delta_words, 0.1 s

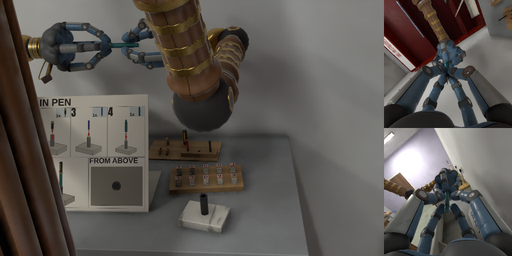R -193 310 1143, -99 0 13, 3 97 26, 25, tips 0 -22 178, 23 0 179, 0 22 178, -23 0 179. L -263 308 1150, 99 1 -12, -3 98 -20, 5, tips 0 12 179, 14 -1 179, 0 -13 178, -11 -1 179. Base. Camera 674, -3 45 89, 100 7 0

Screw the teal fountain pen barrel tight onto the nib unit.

R near 1 tipaway 23 tipright 3 open 1t500499500i500500500m500501500r500500500 L left 1 tipnear 22 tipleft 3 close 5t500488493i482502490m500516491r517501490 B500500500
